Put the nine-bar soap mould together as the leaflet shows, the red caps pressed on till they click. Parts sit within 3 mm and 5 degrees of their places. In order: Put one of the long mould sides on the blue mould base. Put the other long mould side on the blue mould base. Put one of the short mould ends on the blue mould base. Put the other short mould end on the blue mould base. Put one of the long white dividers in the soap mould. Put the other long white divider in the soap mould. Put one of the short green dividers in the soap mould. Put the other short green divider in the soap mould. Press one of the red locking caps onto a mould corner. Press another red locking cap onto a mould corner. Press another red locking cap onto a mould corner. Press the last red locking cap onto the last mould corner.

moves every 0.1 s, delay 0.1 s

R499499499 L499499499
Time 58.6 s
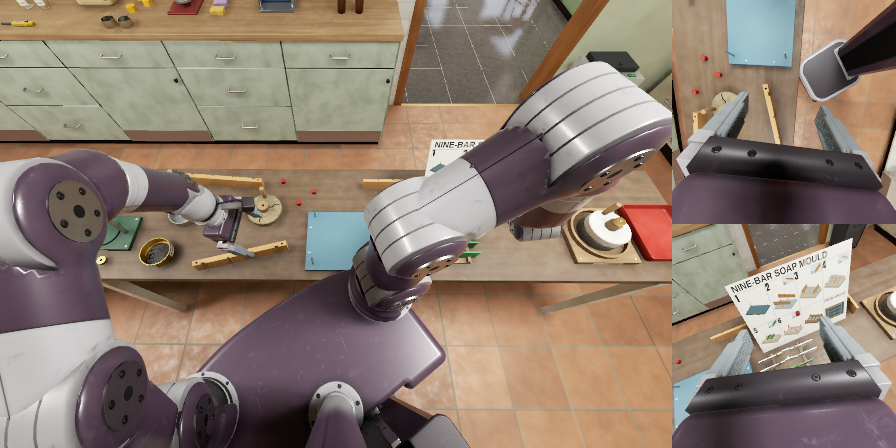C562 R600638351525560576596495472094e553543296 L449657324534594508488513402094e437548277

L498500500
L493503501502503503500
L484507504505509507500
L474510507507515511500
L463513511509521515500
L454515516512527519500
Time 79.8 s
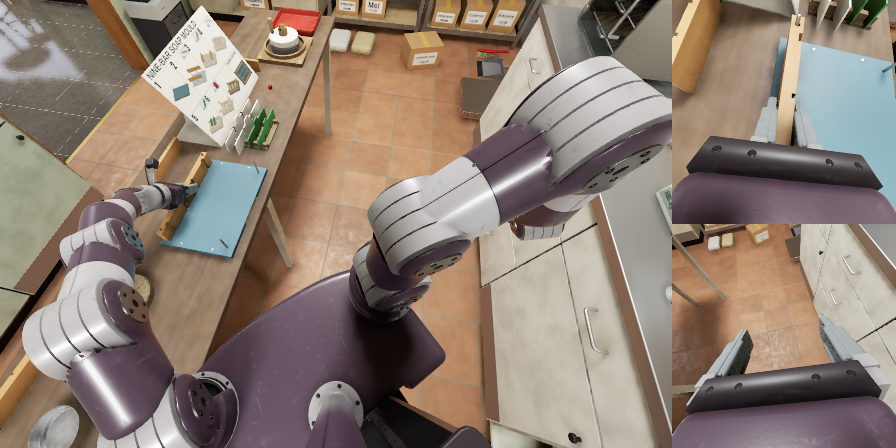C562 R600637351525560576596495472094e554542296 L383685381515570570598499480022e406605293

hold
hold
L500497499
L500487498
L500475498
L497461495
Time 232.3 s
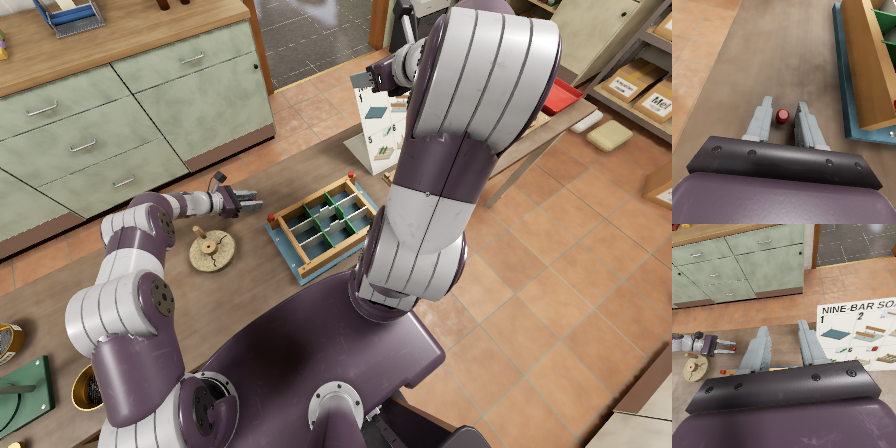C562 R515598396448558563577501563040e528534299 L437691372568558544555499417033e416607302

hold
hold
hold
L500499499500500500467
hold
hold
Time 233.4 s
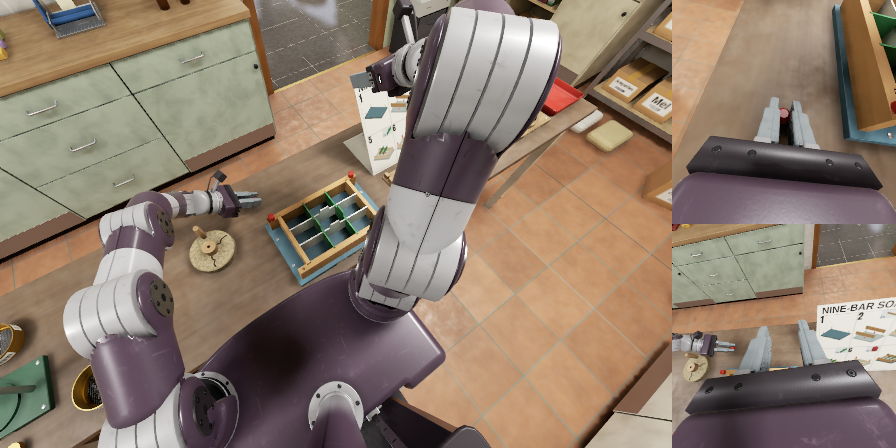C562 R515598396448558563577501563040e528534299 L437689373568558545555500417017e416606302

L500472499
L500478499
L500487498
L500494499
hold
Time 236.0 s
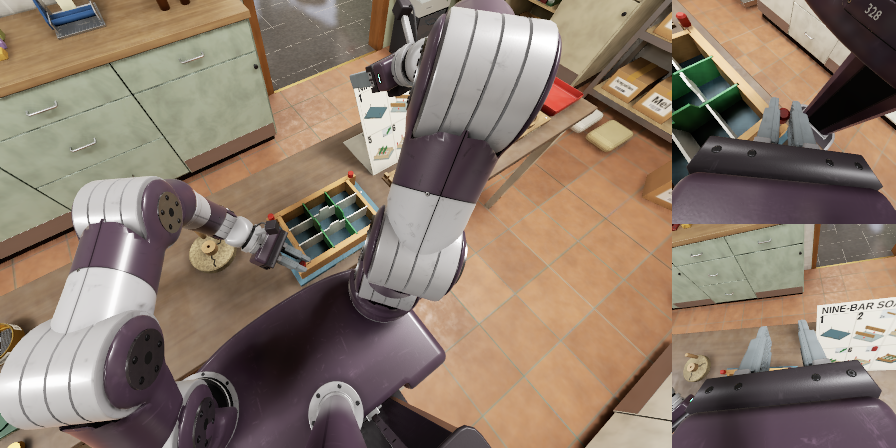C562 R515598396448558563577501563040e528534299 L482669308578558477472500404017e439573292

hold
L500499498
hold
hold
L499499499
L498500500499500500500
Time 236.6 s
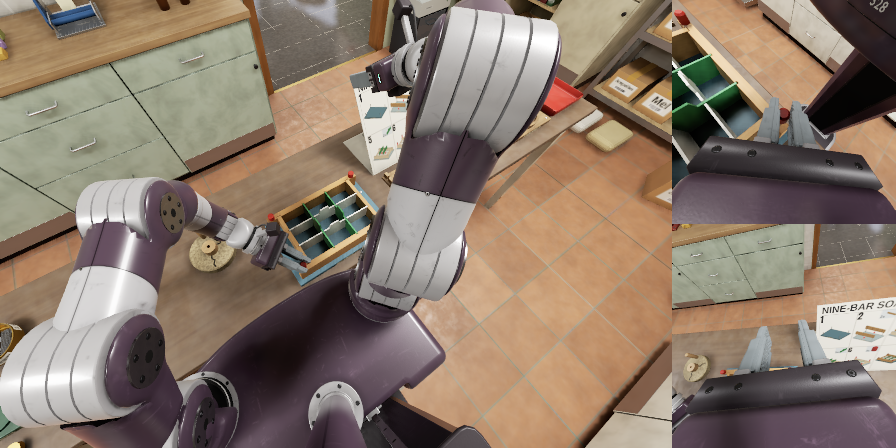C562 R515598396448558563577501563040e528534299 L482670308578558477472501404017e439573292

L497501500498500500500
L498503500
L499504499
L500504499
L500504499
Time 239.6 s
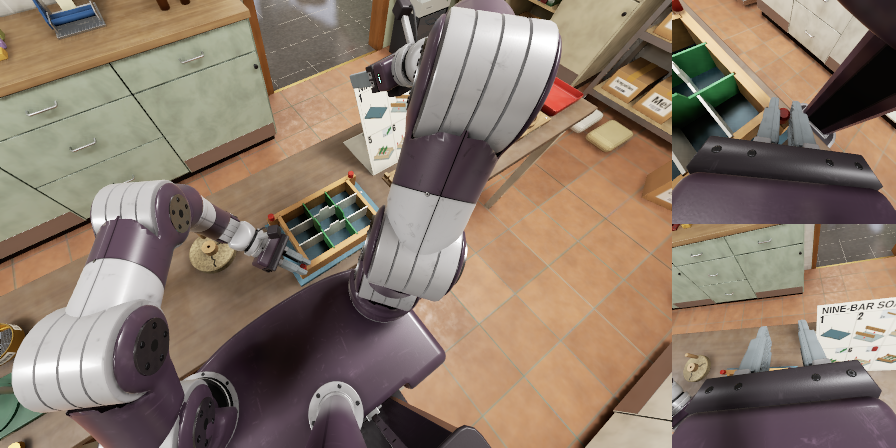C562 R515598396448558563577501563040e528534299 L482675308578557476472499404017e439578294

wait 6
L500499499500500500512
hold
hold
hold
L499498498
L499489498
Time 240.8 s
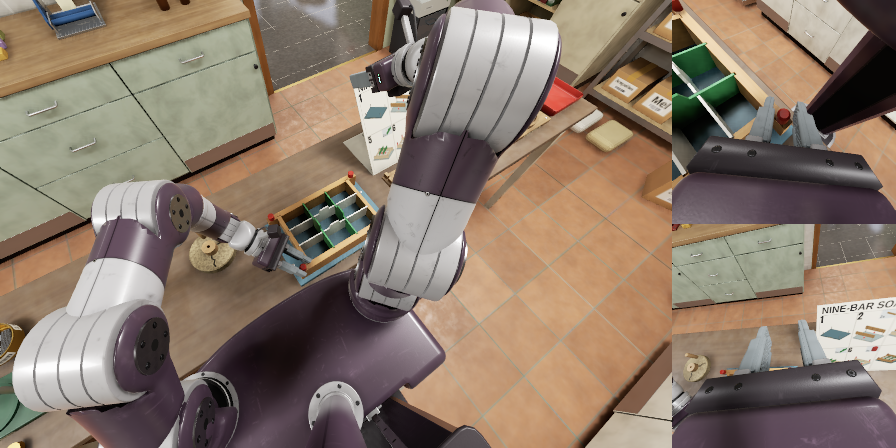C562 R515598396448558563577501563040e528534299 L482675308578557476472499404029e439578294

L498477499
L492466501
L484458503
L472460506
L461466510
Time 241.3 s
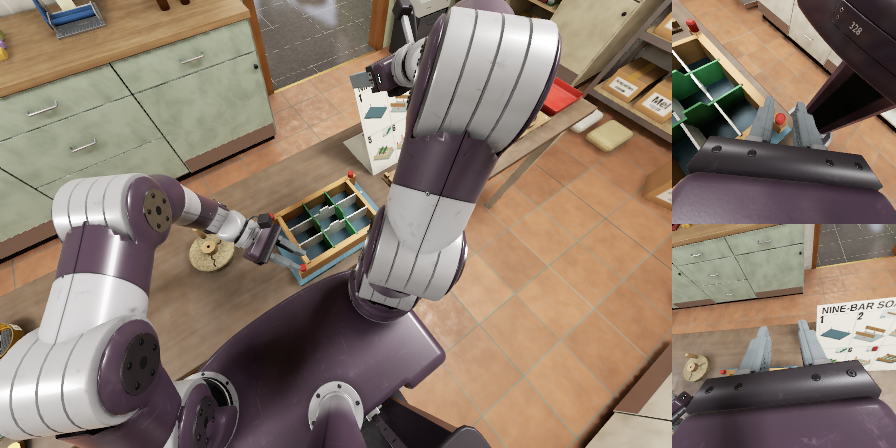C562 R515598396448558563577501563040e528534299 L479663309578558477472499404029e437567289

L456470512
L458473511
L468479508
L479486504
L489493501
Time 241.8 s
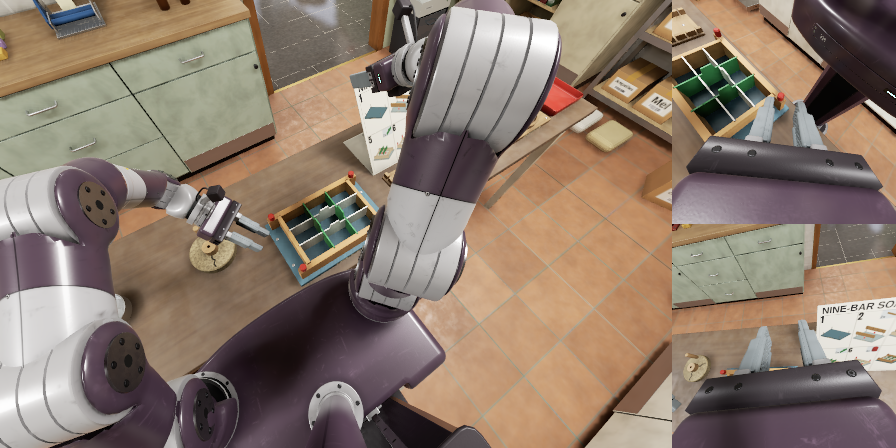C562 R515598396448558563577501563040e528534299 L458646315579557477472499404029e427561285

L496497500
hold
hold
hold
hold
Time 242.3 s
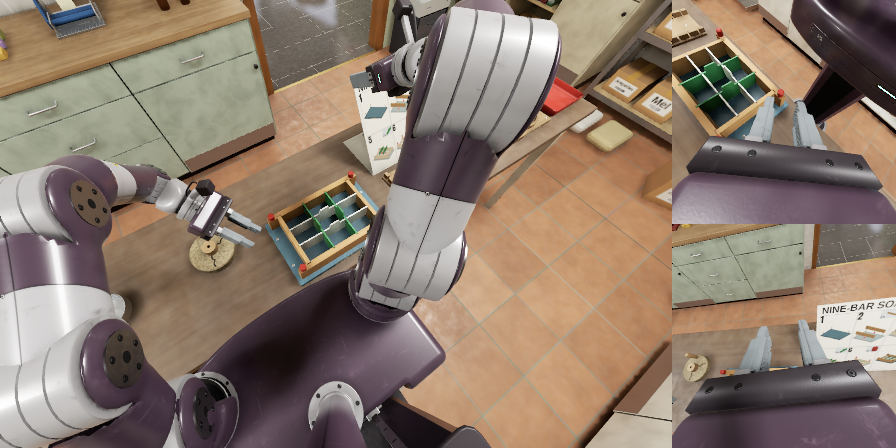C562 R515598396448558563577501563040e528534299 L455644316578557476472499404029e426561285

hold
hold
hold
hold
hold
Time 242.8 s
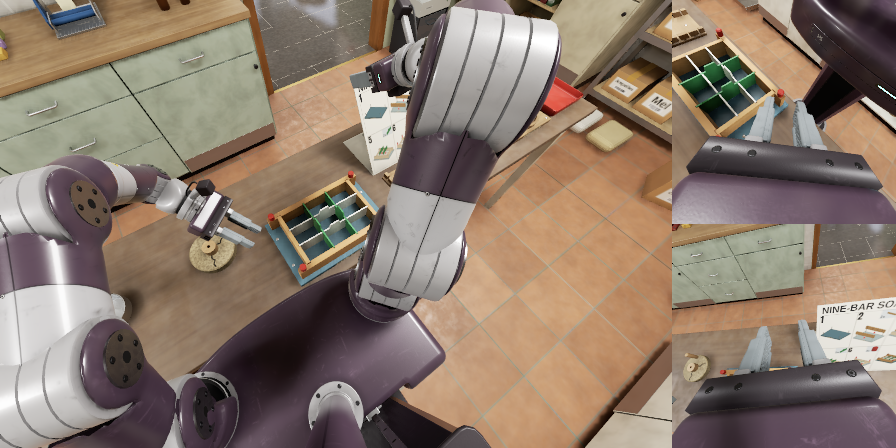C562 R515598396448558563577501563040e528534299 L455644316578557476472499404029e426561285

hold
hold
hold
hold
hold
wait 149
done
